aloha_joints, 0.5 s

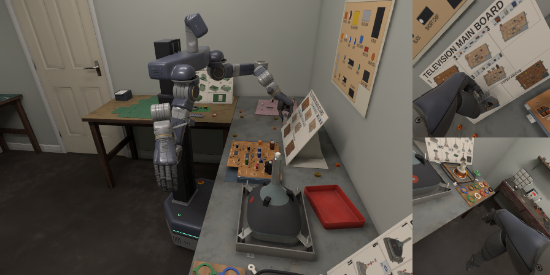R joints 96 38 -18 111 23 -109 -2, 201 -602 919, 0 0 -100, 50 -86 0, 96, tips 15 -12 123, 21 106 124, 4 106 125, -13 107 122, -28 104 102. L joints 36 86 -89 106 49 -85 80, 511 115 899, 1 0 -100, -99 -16 -1, 5, tips 15 -34 124, 15 -62 125, 7 -45 63, -10 -43 56, -22 -42 51. Torso joints 494. Base. Camera 607 -1210 1443, -36 81 -46, 93 37 -6
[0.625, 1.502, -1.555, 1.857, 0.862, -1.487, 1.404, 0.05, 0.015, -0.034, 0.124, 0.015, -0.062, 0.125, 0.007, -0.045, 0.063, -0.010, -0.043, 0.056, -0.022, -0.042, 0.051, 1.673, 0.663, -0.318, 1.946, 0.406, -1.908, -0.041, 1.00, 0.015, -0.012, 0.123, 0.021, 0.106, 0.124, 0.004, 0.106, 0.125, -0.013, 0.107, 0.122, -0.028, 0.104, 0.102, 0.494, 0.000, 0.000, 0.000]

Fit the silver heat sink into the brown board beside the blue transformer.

[0.193, 1.476, -1.569, 1.636, 0.817, -1.603, 1.593, 0.00, 0.017, -0.053, 0.116, 0.019, -0.043, 0.118, 0.007, -0.045, 0.063, -0.010, -0.044, 0.055, -0.021, -0.041, 0.051, 1.674, 0.652, -0.318, 1.946, 0.402, -1.900, -0.046, 1.00, 0.015, -0.012, 0.123, 0.021, 0.106, 0.124, 0.004, 0.106, 0.125, -0.013, 0.107, 0.122, -0.028, 0.104, 0.102, 0.497, 0.000, 0.000, 0.000]
